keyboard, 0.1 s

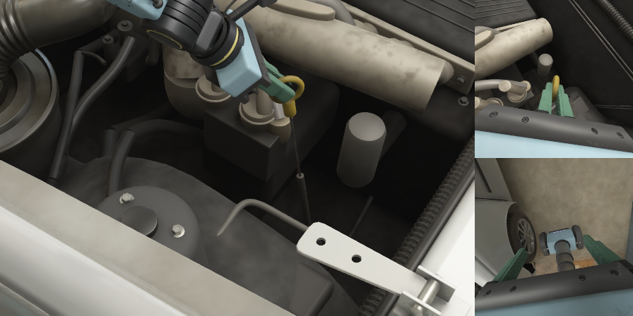R -291 637 -12, 0 100 0, -57 0 -82, 110. L 81 821 699, 65 75 9, 21 -6 -98, 9. Camera 1736, 2 82 58, 100 -2 0

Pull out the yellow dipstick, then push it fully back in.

L> d4 f20 s1 x9
